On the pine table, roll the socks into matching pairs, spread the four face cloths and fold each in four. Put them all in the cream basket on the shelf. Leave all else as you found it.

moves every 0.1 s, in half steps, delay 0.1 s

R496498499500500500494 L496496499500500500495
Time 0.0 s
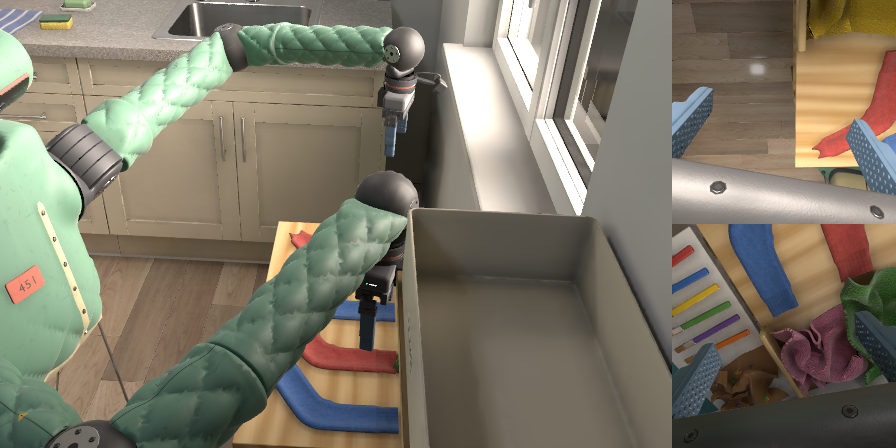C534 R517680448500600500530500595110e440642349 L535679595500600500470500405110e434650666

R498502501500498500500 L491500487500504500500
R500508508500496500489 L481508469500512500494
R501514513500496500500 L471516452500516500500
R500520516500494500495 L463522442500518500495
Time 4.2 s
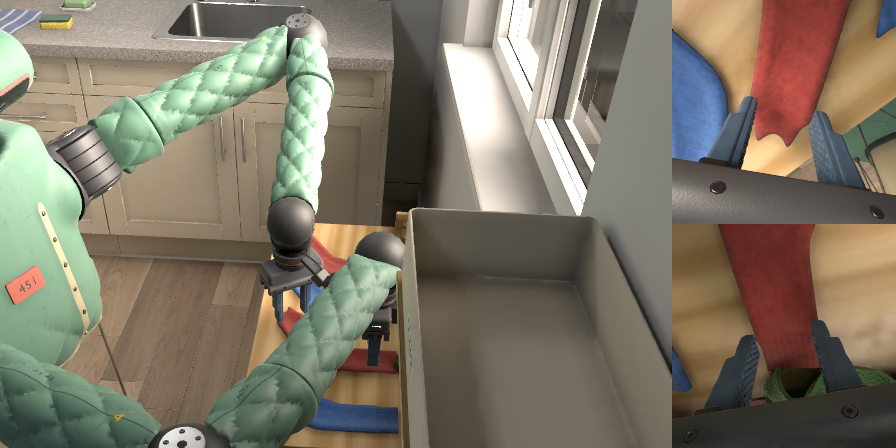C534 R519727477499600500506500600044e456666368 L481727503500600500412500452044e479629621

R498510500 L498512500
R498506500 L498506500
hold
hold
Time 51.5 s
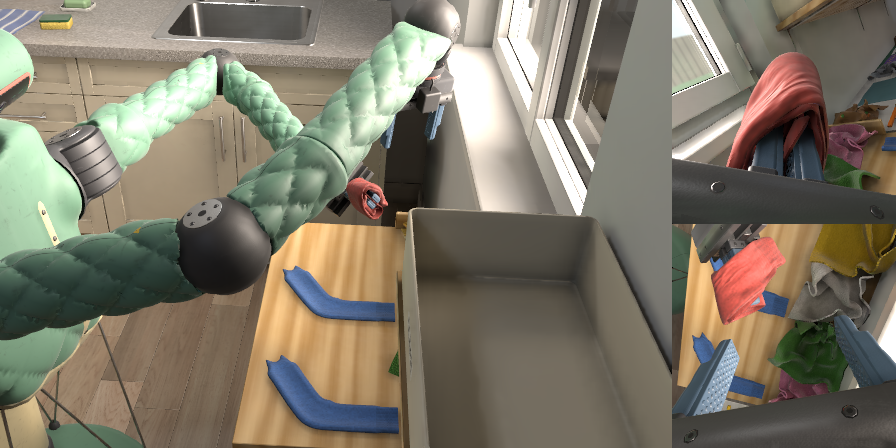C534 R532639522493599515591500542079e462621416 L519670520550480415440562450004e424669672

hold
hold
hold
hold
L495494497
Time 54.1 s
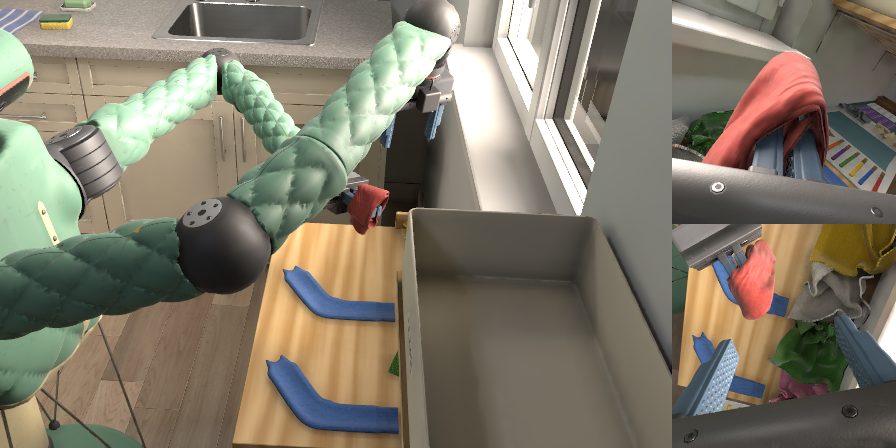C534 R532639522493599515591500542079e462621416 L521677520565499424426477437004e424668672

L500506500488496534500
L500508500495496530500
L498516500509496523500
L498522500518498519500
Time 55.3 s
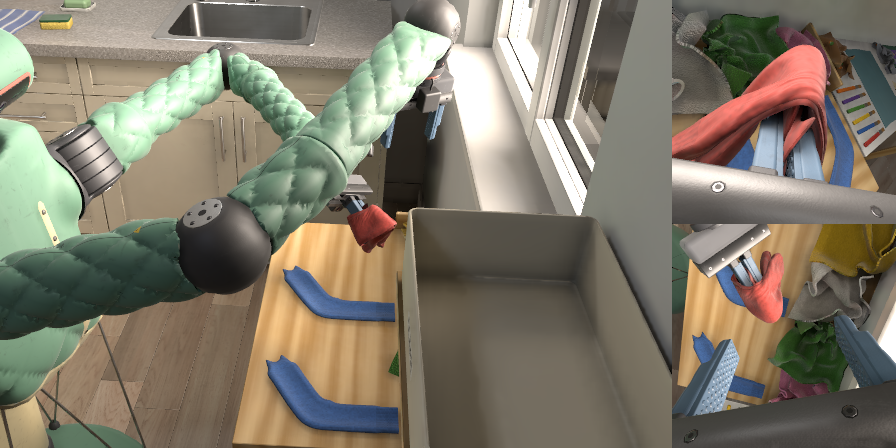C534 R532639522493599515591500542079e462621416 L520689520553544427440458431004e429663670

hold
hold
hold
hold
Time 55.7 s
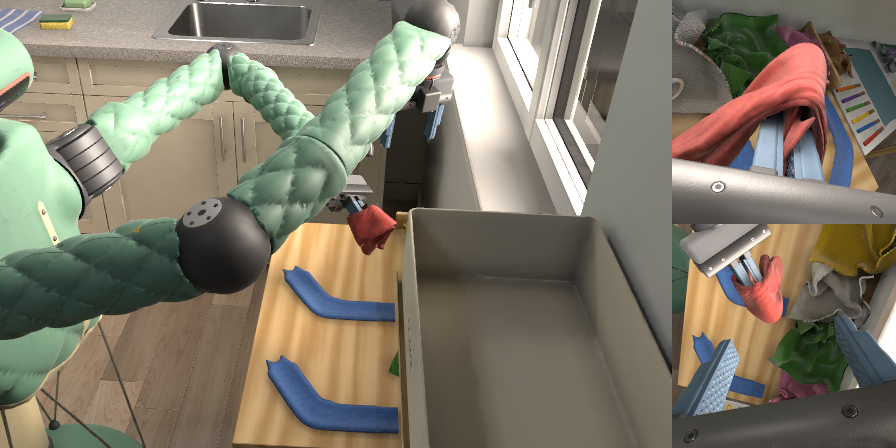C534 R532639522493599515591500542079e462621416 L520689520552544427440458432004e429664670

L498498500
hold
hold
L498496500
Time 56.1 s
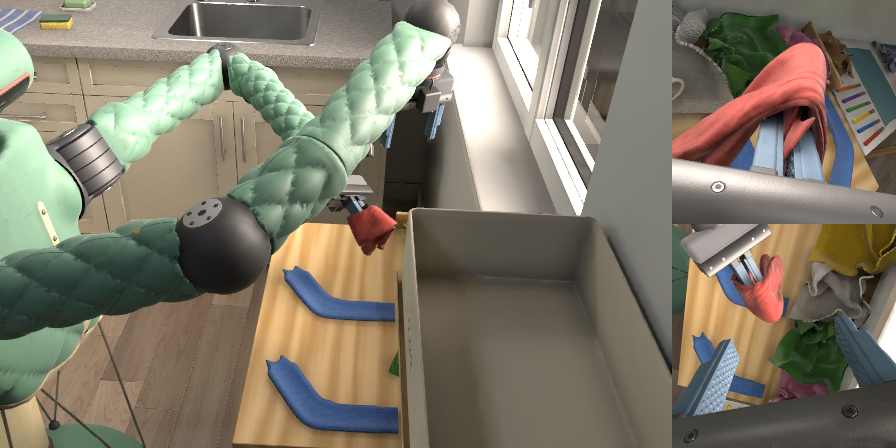C534 R532639522493599515591500542079e462621416 L520689521552544427440458432004e429664670

hold
hold
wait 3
L497496497513510482500
L497496497525520467500
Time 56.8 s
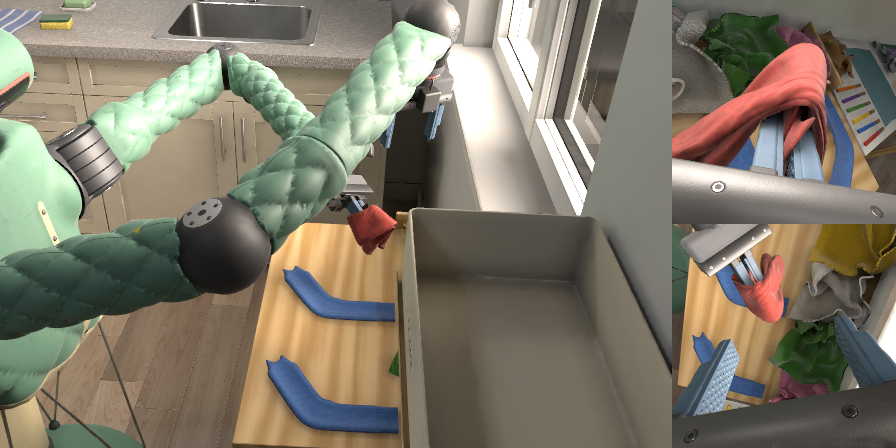C534 R532639522493599515591500542079e462621416 L520689521552544427439459432004e429664670

L496498499529524458500
L498498500529526458500
L498496500531526458500
L497494497531524458500
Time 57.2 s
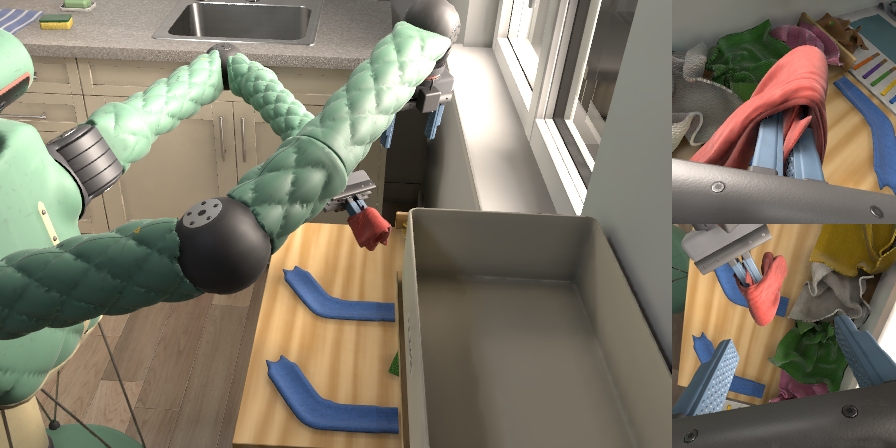C534 R532639522493599515591500542079e462621416 L520689521552544427419498442004e429664670

L497496497531524456500
L497496497531526456500
L499496498531526458500
L499496498531526458500
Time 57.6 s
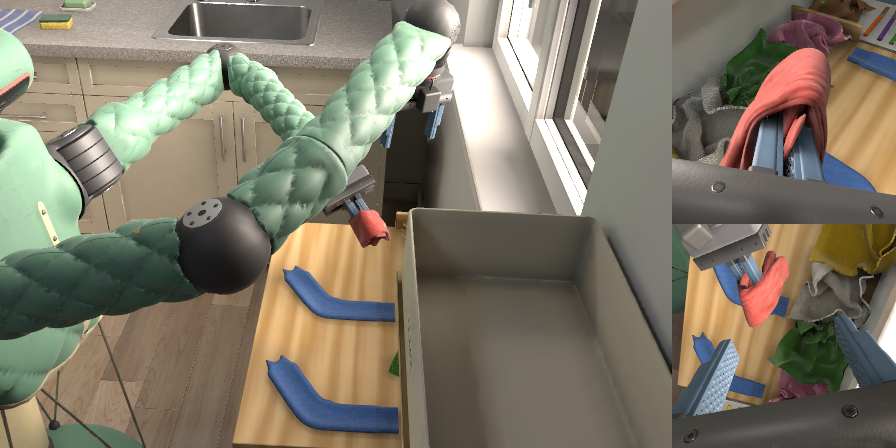C534 R532639522493599515591500542079e462621416 L520689521552544427415536461004e429664670

L496498499529524458500
L496498499529524458500e503494497
L496498499531526458500
L499496498531526456500
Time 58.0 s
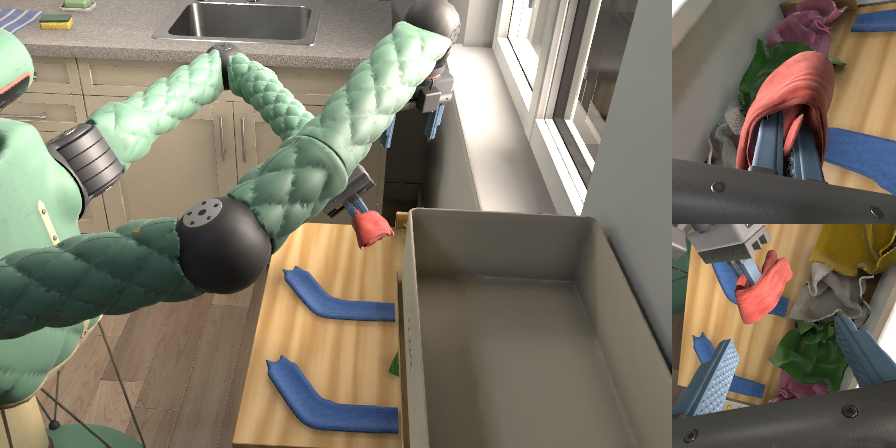C534 R532639522493599515591500542079e462621416 L520689521552544427424563483004e428664670

L499498498531524458500
L497496497531526458500
L496496499531526458500
L496496499529526458500
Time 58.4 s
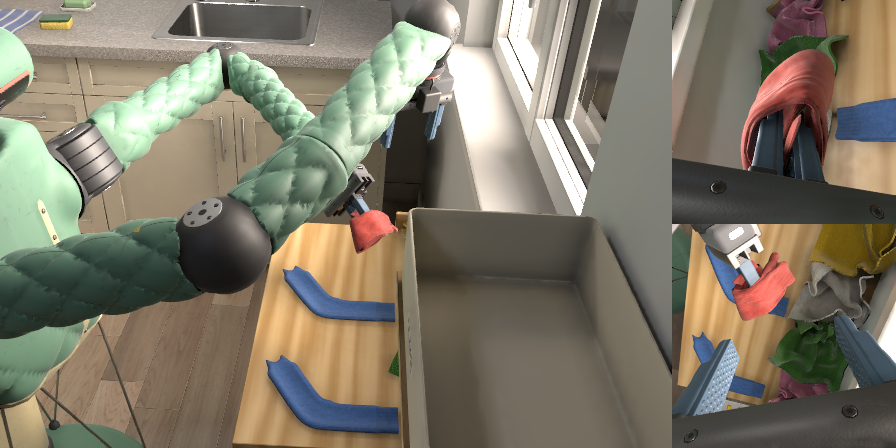C534 R532639522493599515591500542079e462621416 L520689521552544427446583512004e429663670

L499496498531526456500
L499496498528524460500
L497496497519514474500
hold
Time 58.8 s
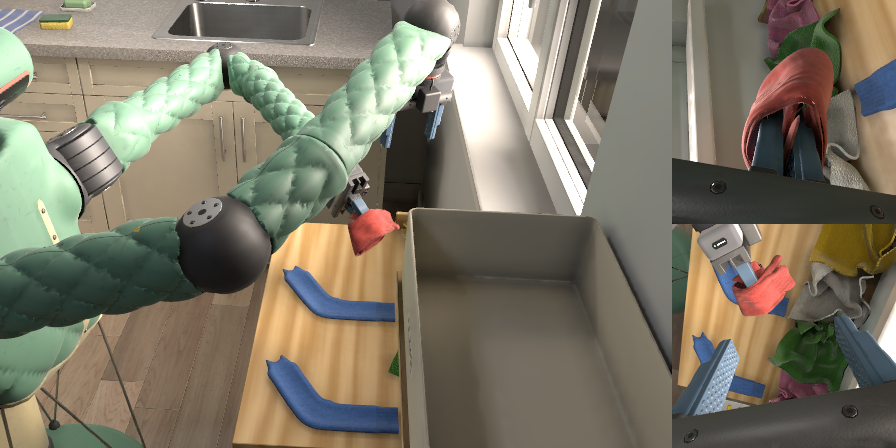C534 R532639522493599515591500542079e462621416 L520689521552544427476590536004e429663670

hold
hold
hold
R493518494511496507503
R490538489522492512505
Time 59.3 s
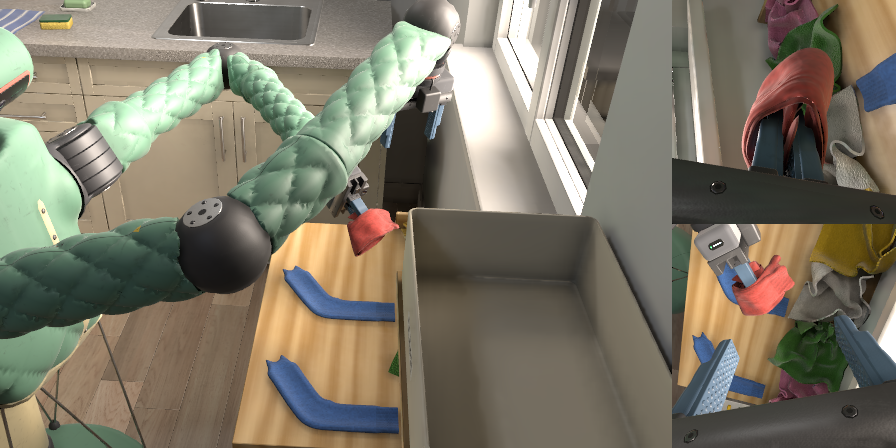C534 R532639522492598516591500542079e462621416 L520689521553544427477590538004e429663670

R491558479527490515500
R489566479529490517500
R487572478527490517500
R484576480527490515503
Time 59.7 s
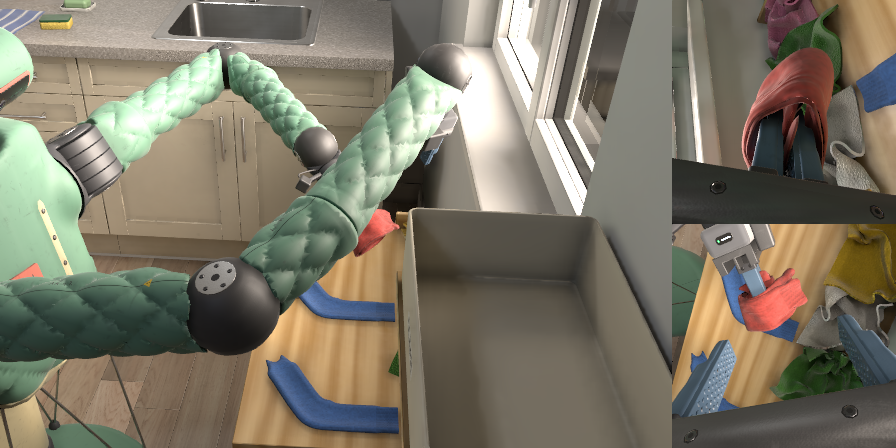C534 R530652518480592533587502549084e465636406 L520689520553544427477590538004e429663670

R484572480527490515500
R486570480527490517500
R485564486527490517500
R485554492525492514500
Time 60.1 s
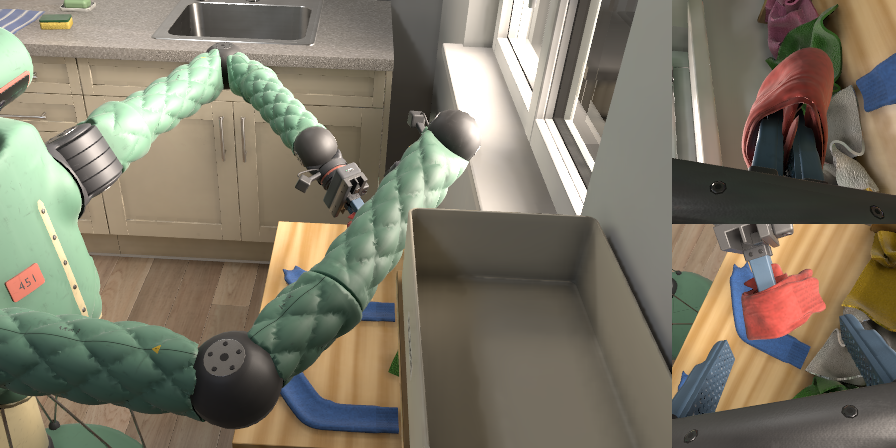C534 R527668514467581548583501555087e466657396 L520689521553544427477590538004e428663670

R485544503516494510500
R484538508
R480536516
R479534520e502518509
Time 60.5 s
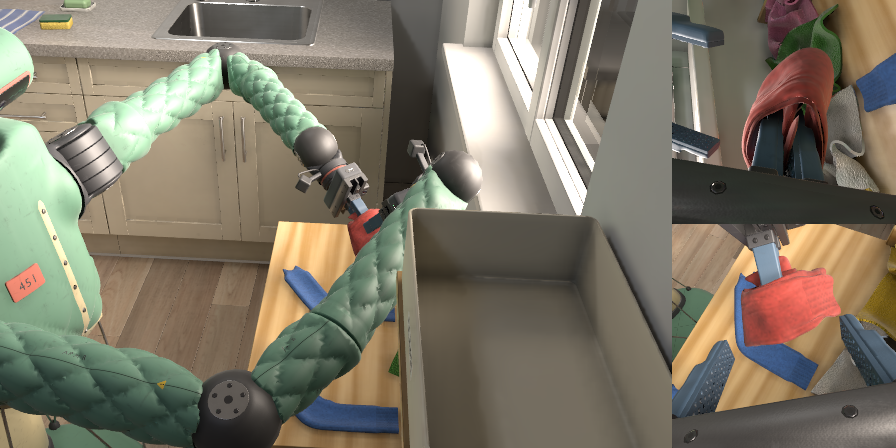C534 R525678515460574554581501558087e466670393 L520689521553544427477590538004e428663670

R478530523e503518513 Le507498496
R479530526
R479524528 L499494498
R477524525
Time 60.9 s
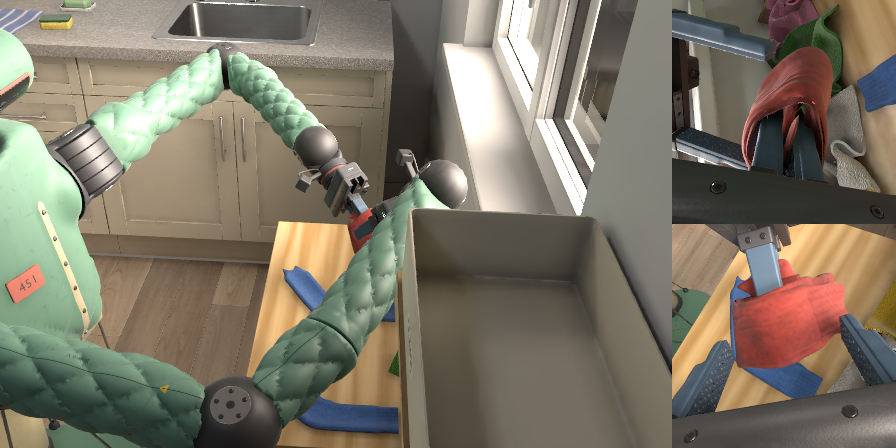C534 R521685521461574554581501558087e466674394 L520688521553544427477590538004e429663670

R481516520
R486512517500500498493
R489508510
R492506506500500500490
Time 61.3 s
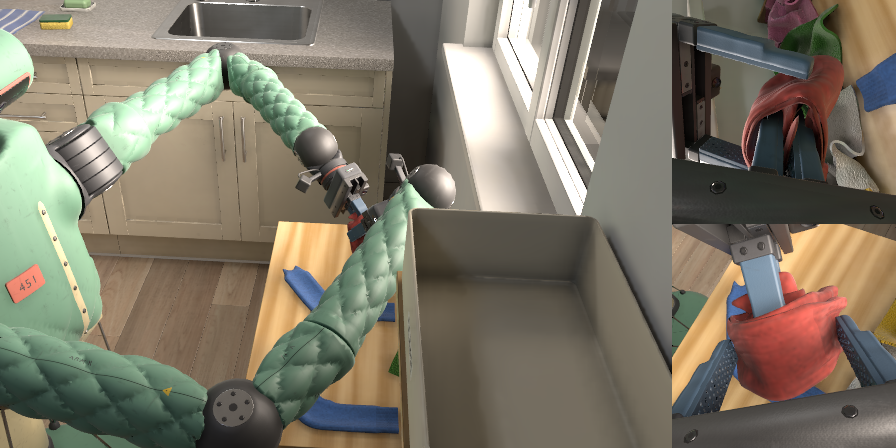C534 R517689525461574554581500558080e466677395 L520689521553544427477590538004e429664670

R493506504
R495504505500500500493
R495502503
R496500501500500500497
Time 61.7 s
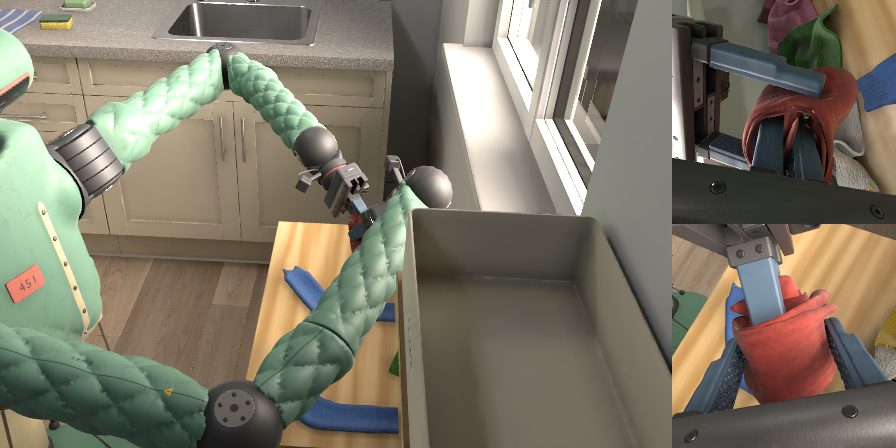C534 R517691526461574554581500558065e466678396 L520689521553544427477590538004e429664670

hold
hold
hold
R496498499500500500497
R496500501500500500490
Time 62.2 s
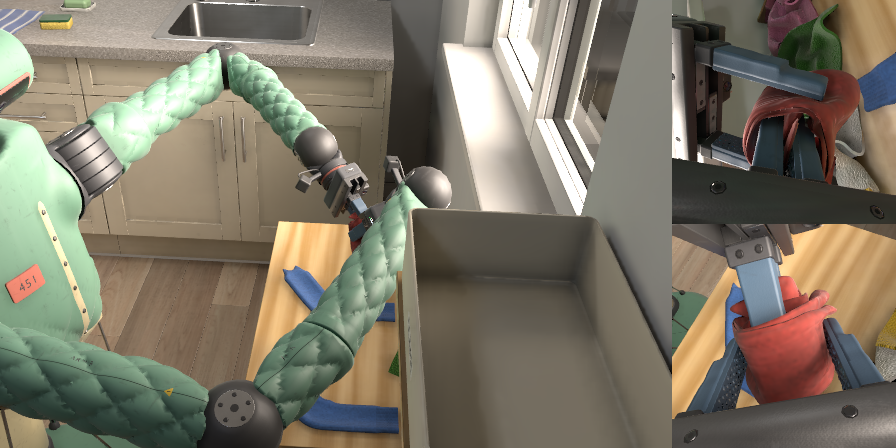C534 R516691526461574554581501558059e466678396 L520689521553544427477590538004e429664670

R495502503
R495502503500500498495
R494502501
R494500501 L497496497500502498500
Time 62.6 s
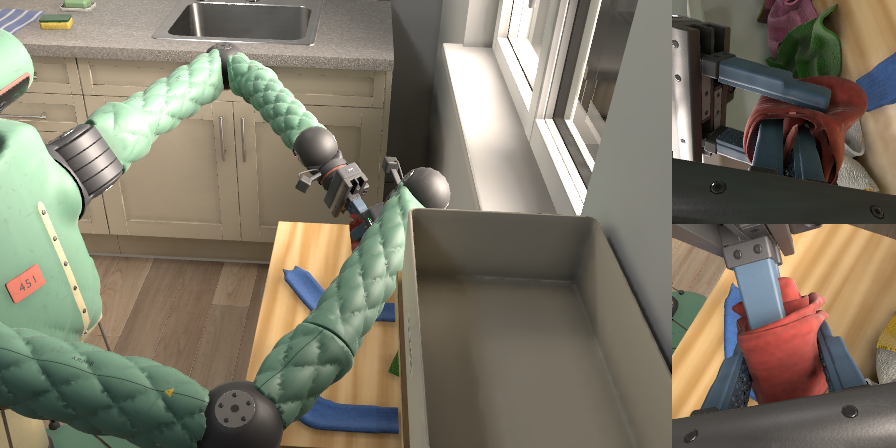C534 R516692527461575554581500558047e466679396 L520689521553544427477590538004e429664670

L499496498507506489500
L498496500513512481500
L498496500516514475500
L499496498518514476500
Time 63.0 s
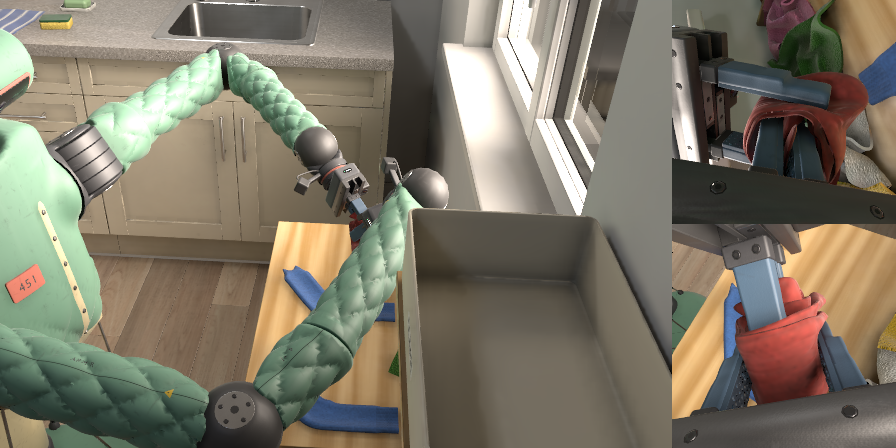C534 R516693527461575554581500558047e466679396 L520689521552544427487589544004e428664670

L497498497518514476500
L497498497518514476500
L498496500518516476500
L499496498518516476500
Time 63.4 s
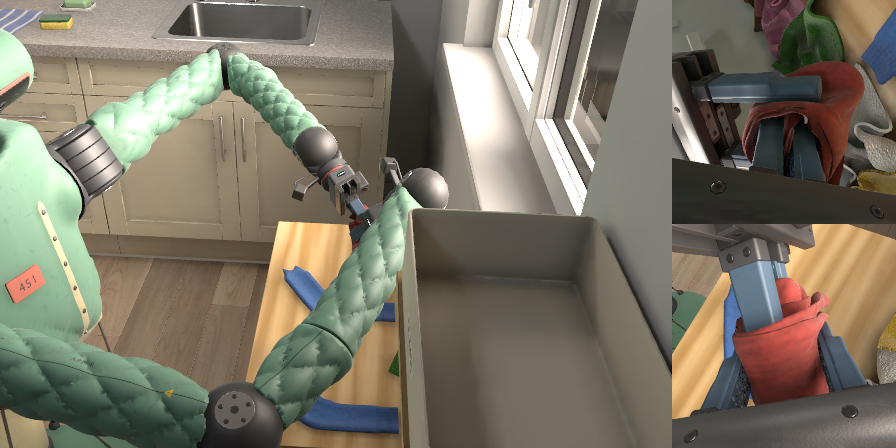C534 R516693527461575554581500558047e466679396 L520689521553544427508583556004e428664670

L499496498516514475500
L499496498516514475500
L498498500516516475500
L498498500519516474500
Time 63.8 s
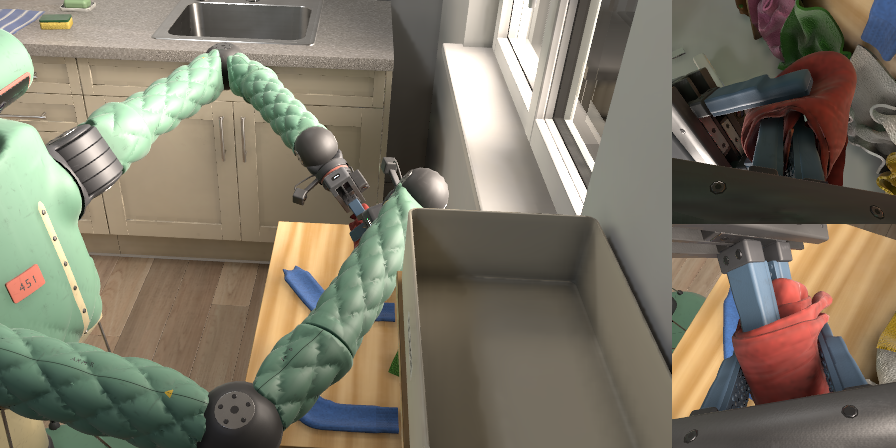C534 R516693527461575554581500558048e466679396 L520689521552544427528572563004e429664670

R496498499 L498496500519514474500
L499496498518514476500
L497498497518516476500
L497498497516514475500
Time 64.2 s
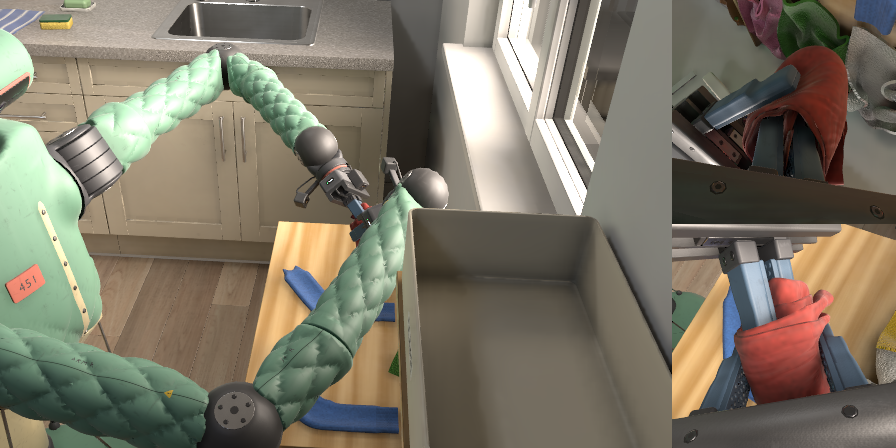C534 R516693527462575554581500558048e466679396 L520689521552544427546558568004e428664670

L499496498510508484500
L499496498506504493500
hold
hold
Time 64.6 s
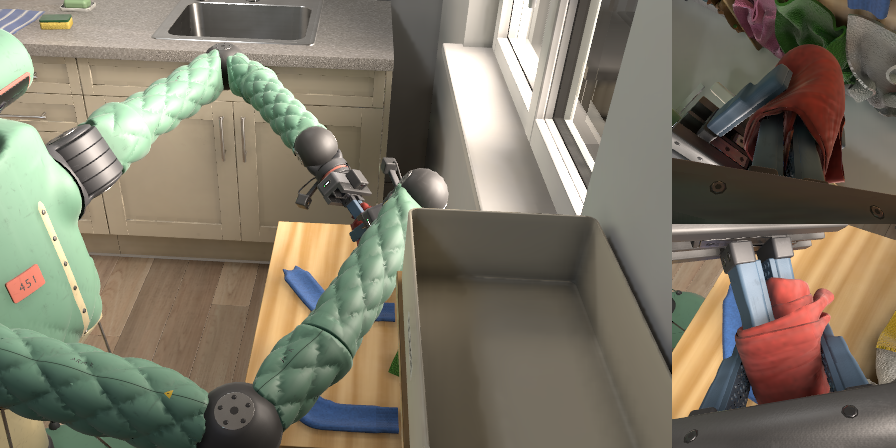C534 R516693527462575555581499558048e466679396 L520689521552544427554549568004e428664670

R496496499500500502496 L499498498500500500510
R496496499500500502509 L499498498500500500504
L497496497500500498508
L496496499
hold
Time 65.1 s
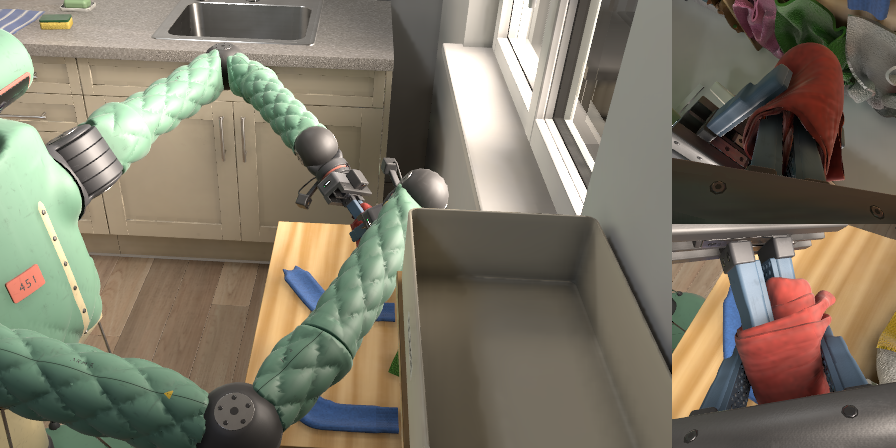C534 R516693527461574555582500558048e466679396 L520689521552544427554549568005e428664670

hold
hold
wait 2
R498498500500500500508
L496496499500502500505
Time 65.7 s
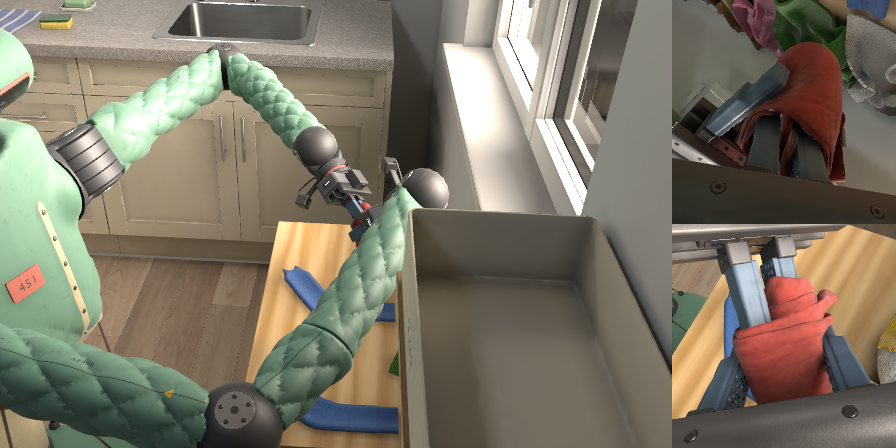C534 R516693527461574554581500558051e466679396 L520689521553544427554549568008e428664670

L493494502502502499504
R499496498500500500506 L493492504503502495504
L490488508504504493503
R499498496500500500505 L487488511503504495504
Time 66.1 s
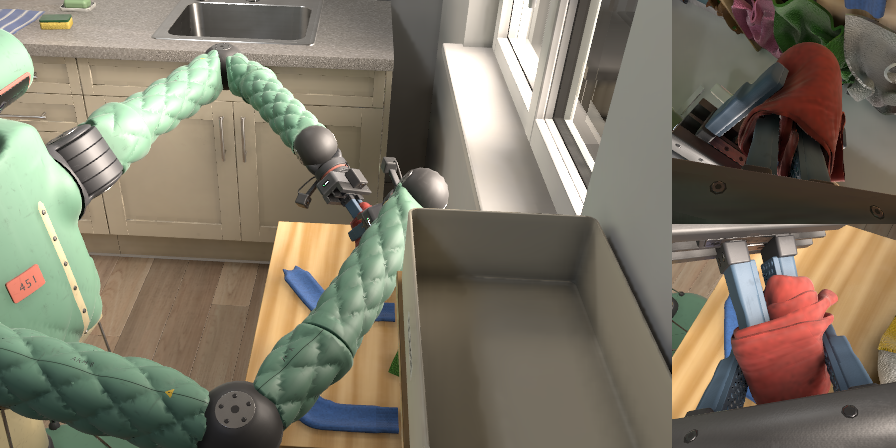C534 R515693528461574554581500558052e466679396 L520688521552544427555547569009e428664670

L486486513503504495504
R499500494500500500506 L486486513504504493504
L486486513504504493503
R501500494500500500506 L487488511506504493503
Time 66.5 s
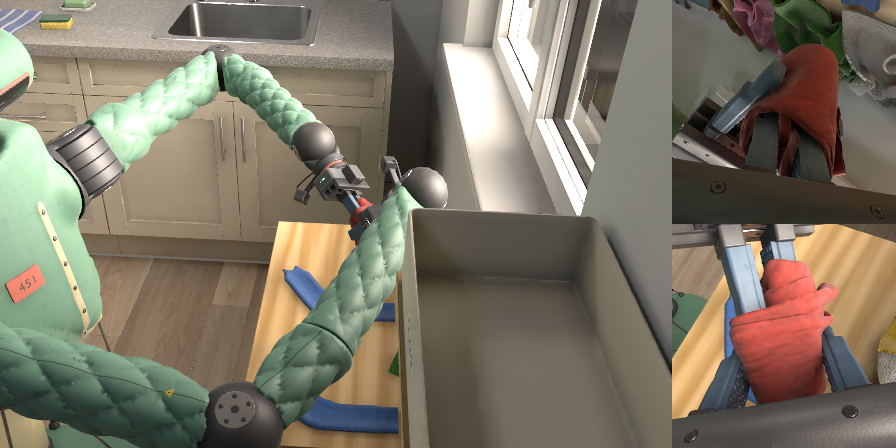C534 R515692528461574555581500558049e466679396 L518687523552544427559543568010e425666672

L490490508509506488497
L493492504513510481500
L493494502516514477500
R499496498500500500497 L495494503516514477504
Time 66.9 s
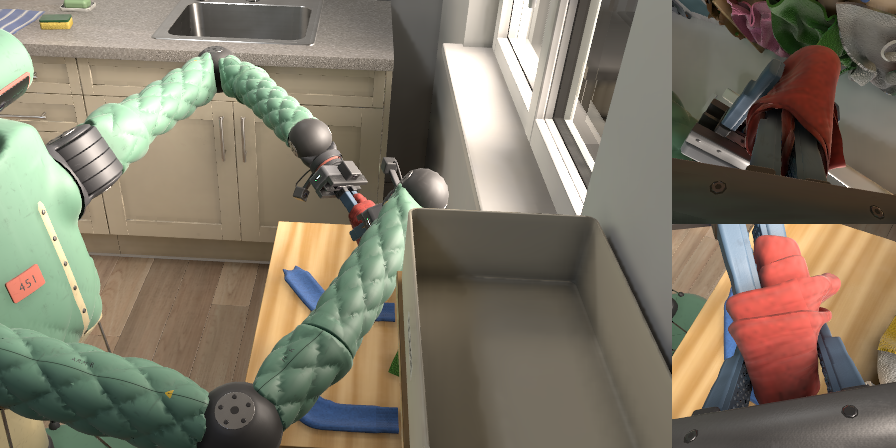C534 R516693527461574555581500558045e466679396 L517686525553544427567531567006e422667673

L496496501516514477500
L494496501515514479500
L496496499515514479500
L496496499516514477500
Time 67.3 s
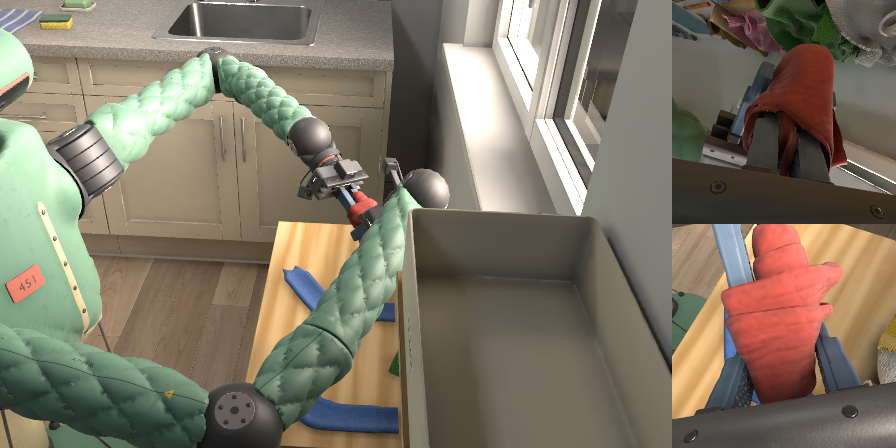C534 R516693527461574555581500558043e466679396 L516686526552544427576515563009e422668673

L496496499516512477500
R496498499500500500497 L496496499515512479500
R496498499500500500496 L496496499512510484500
R497496497500500500509 L498496500506506491500
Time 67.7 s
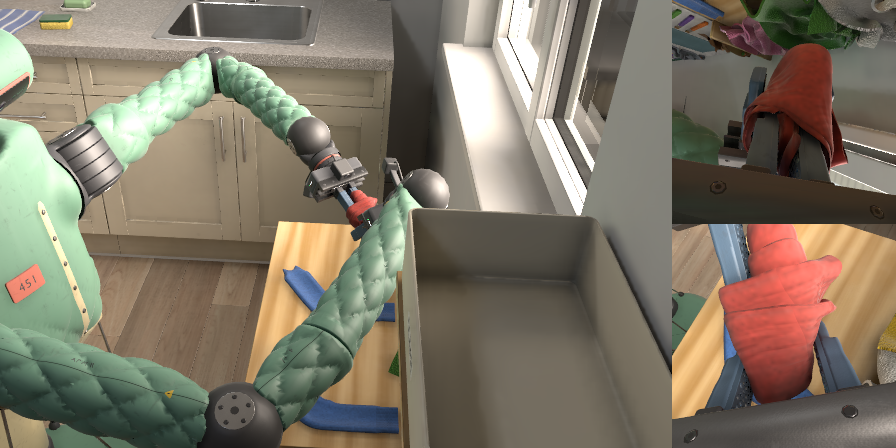C534 R516693527461574555581500558043e466679396 L516686526552544427582495556009e421668673

L499496498503502495500
L499496498503502497500
R498498500 L497496497503502497500
L496496499503502497500
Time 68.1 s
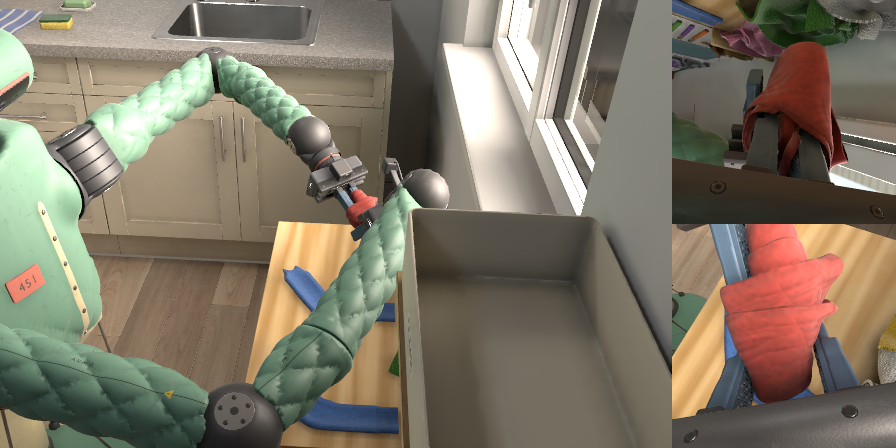C534 R516693527461574555581500558042e466679396 L516685526552544427584489553009e421668673

L497498497503502495500
R496496499
L497496497503502497500
L497496497503502497500
